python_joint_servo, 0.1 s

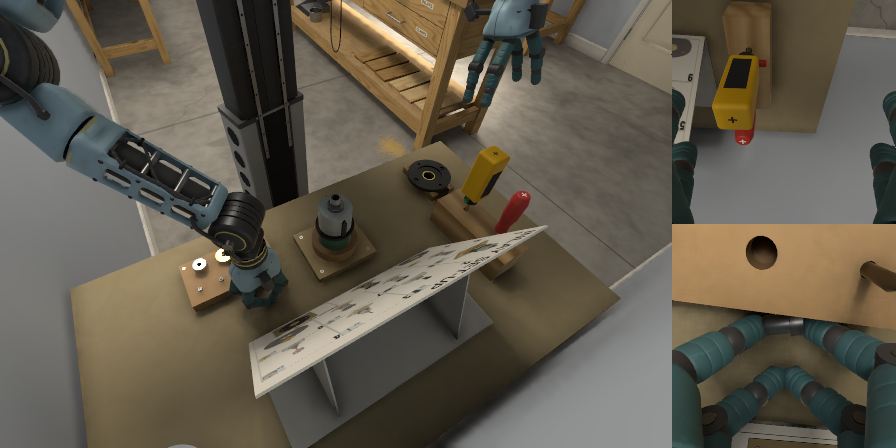R joints 17 53 -67 86 46 -50 -46, 333 -312 835, 3 0 -100, 6 100 0, 19, tips 19 -17 130, 19 18 131, -19 6 130, -19 -6 130. L joints 55 60 -74 128 53 -79 -31, 426 184 1122, 30 -5 -95, 15 99 0, 112, tips 19 66 131, 19 -66 131, -19 -66 131, -19 66 131. Torso joints 945. Base. Camera 631 -408 1442, -43 42 -80, 67 74 2
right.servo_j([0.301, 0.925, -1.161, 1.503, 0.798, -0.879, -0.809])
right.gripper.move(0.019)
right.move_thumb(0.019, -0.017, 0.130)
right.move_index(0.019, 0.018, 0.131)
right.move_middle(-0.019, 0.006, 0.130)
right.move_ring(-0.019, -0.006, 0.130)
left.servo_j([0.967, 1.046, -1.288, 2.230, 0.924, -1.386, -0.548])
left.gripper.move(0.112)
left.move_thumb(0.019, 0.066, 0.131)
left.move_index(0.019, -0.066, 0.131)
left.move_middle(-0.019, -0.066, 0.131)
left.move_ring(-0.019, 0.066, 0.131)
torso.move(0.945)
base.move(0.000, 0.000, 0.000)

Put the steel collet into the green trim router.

right.servo_j([0.304, 0.928, -1.160, 1.509, 0.800, -0.884, -0.808])
right.gripper.move(0.004)
right.move_thumb(0.019, -0.012, 0.129)
right.move_index(0.019, 0.009, 0.128)
right.move_middle(-0.019, -0.002, 0.126)
right.move_ring(-0.019, 0.002, 0.126)
